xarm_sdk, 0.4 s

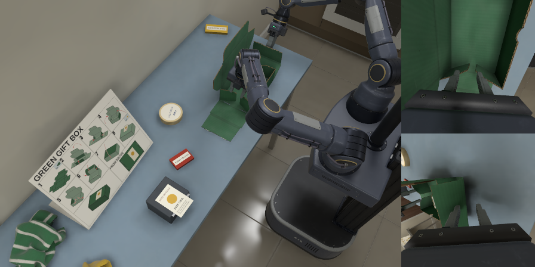R 558 -203 76, -3 58 -82, 3 -82 -58, 38. L 545 105 82, 13 0 -99, -99 -4 -13, 41. Base. Camera 138 986 1284, 30 -44 -85, -83 -56 0
right.set_servo_cartesian([558.0, -202.8, 76.3, -144.7, 0.1, 2.4])
right.set_gripper_position(290)
left.set_servo_cartesian([545.0, 104.5, 82.4, -172.6, -0.4, -87.9])
left.set_gripper_position(317)
base.move(0.0, 0.0, 0.0)

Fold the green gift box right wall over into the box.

right.set_servo_cartesian([556.4, -165.8, 65.4, -138.1, -0.8, 1.0])
right.set_gripper_position(422)
left.set_servo_cartesian([544.2, 106.8, 72.8, -173.6, -0.1, -87.7])
left.set_gripper_position(331)
base.move(0.0, 0.1, 0.0)
